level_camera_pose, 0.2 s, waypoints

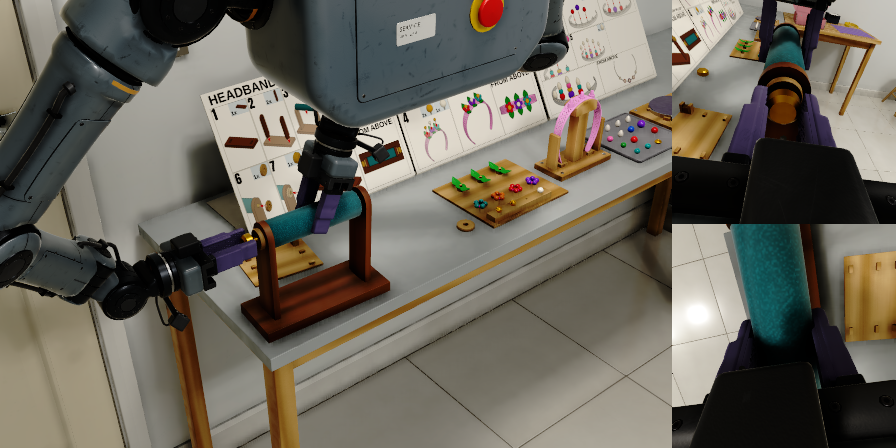R -65 734 1146, -31 93 -20, -54 0 84, 46. L -172 734 1077, 84 0 55, 55 1 -84, 29. Base. Camera 909, -2 55 84, 100 3 0
R484684537469593480446500584046 L457684519584500555555501416029 B500500500

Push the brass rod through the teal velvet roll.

R484684537469593480446500584036 L458684520584500555555501416000
